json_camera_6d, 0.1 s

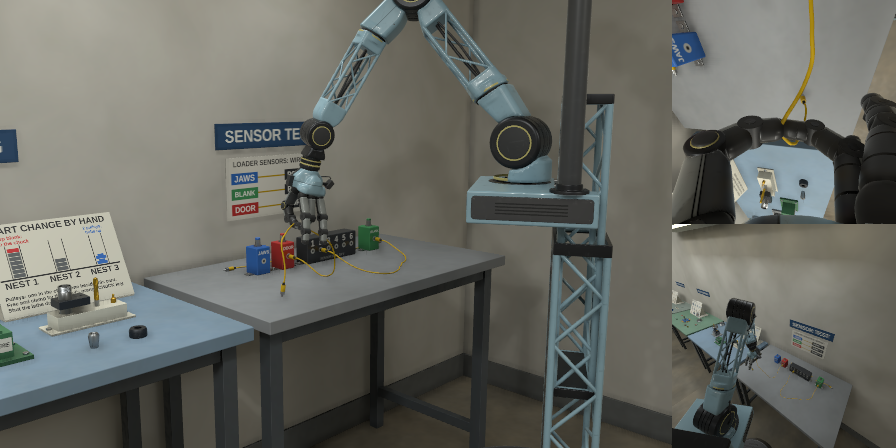R -117 10 1990, -23 95 20, 60 30 -74, 0, tips 0 -11 157, 30 98 175, 0 6 158, -30 94 177. Base. Camera 1397, 0 -98 -17
{"arm": {"position": [-0.117, 0.010, 1.990], "rotation": [0.763, 0.050, 0.645, 0.603, 0.304, -0.737], "gripper": 0.000, "thumb": [0.000, -0.011, 0.157], "index": [0.030, 0.098, 0.175], "middle": [0.000, 0.006, 0.158], "ring": [-0.030, 0.094, 0.177]}, "base": [0.000, 0.000, 0.000]}

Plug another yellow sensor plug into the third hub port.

{"arm": {"position": [-0.092, 0.038, 2.006], "rotation": [0.803, 0.022, 0.596, 0.570, 0.263, -0.778], "gripper": 0.000, "thumb": [0.000, 0.006, 0.145], "index": [0.030, 0.097, 0.176], "middle": [0.000, -0.021, 0.138], "ring": [-0.030, 0.095, 0.176]}, "base": [0.000, 0.000, 0.000]}
